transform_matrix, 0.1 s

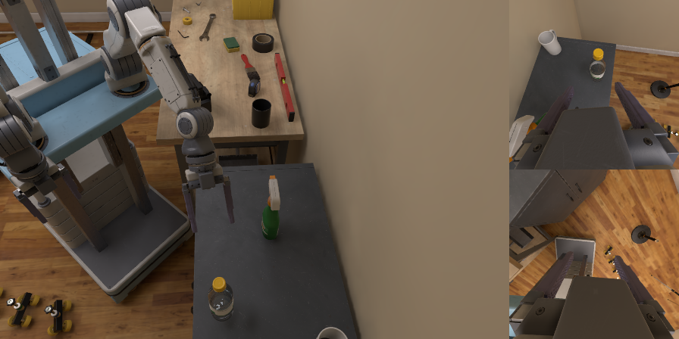R 564 -230 293, 0 0 -100, 0 -100 0, 80. L 869 -15 282, 50 -34 -79, -52 -85 4, 80. Camera 1192 -285 1015, -38 49 -78, 77 64 4
right matrix: 1.000 0.002 0.001 0.564 0.002 -1.000 0.000 -0.230 0.001 0.000 -1.000 0.293; gripper: 0.080
left matrix: 0.687 -0.524 0.503 0.869 -0.396 -0.851 -0.345 -0.015 0.609 0.037 -0.793 0.282; gripper: 0.080

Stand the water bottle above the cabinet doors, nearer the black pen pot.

right matrix: 1.000 0.002 0.000 0.564 0.002 -1.000 0.001 -0.230 0.000 -0.001 -1.000 0.293
left matrix: 0.601 -0.584 0.546 0.916 -0.423 -0.812 -0.403 -0.058 0.678 0.011 -0.735 0.261
